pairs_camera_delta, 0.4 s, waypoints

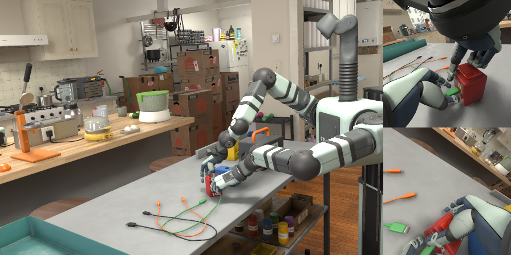R 64 218 1490, -7 100 -1, -53 -3 85, 47, tips 14 -6 104, 14 69 105, 6 38 51, -8 35 49. L 104 245 1451, -18 66 73, 94 -11 33, 14, tips 15 -21 105, 13 -58 106, 5 -37 55, -9 -35 49. Base. Camera 573, -7 -98 -20

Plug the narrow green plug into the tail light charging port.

R: position x=+4 y=+10 z=+0 rotation rx=-0.1 ry=+0.0 rz=-0.5 grip=+10 thumb thumb_x=-2 thumb_y=-4 thumb_z=-1 index index_x=-2 index_y=+11 index_z=+0 middle middle_x=-1 middle_y=+1 middle_z=+19 ring ring_x=+0 ring_y=-1 ring_z=+8 | L: position x=-1 y=+1 z=+0 rotation rx=+0.0 ry=+0.0 rz=-0.1 grip=+8 thumb thumb_x=-1 thumb_y=+5 thumb_z=+0 index index_x=+0 index_y=-5 index_z=+0 middle middle_x=+0 middle_y=+0 middle_z=+8 ring ring_x=+0 ring_y=+1 ring_z=+5 | base forward=+0 left=+0 turn_left=+0.0
